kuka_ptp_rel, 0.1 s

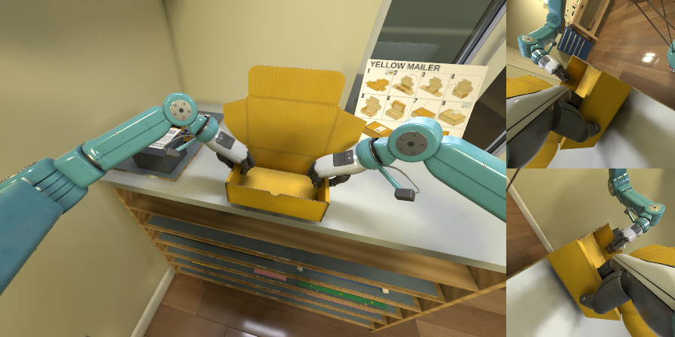R joints 81 35 -69 97 86 -61 -45, 548 -70 940, 33 3 -94, -7 100 1, 4, tips 15 34 124, 21 54 125, 4 53 125. L joints 71 44 -53 97 90 -70 -58, 548 160 940, 33 -4 -94, 8 100 -1, 4, tips 16 -39 123, 21 -59 125, 4 -58 125. Torso joints 254. Base. Head 14 43. Camera 170 21 1314, 71 18 -68, 25 -97 0

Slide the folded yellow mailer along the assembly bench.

R: PTP_REL {A1 -0.37, A2 0.50, A3 -0.11, A4 2.56, A5 -1.56, A6 0.51, A7 3.01}
R: GRIP(0.0)
L: PTP_REL {A1 -0.84, A2 1.45, A3 0.39, A4 1.94, A5 0.11, A6 0.38, A7 0.21}
L: GRIP(0.0)
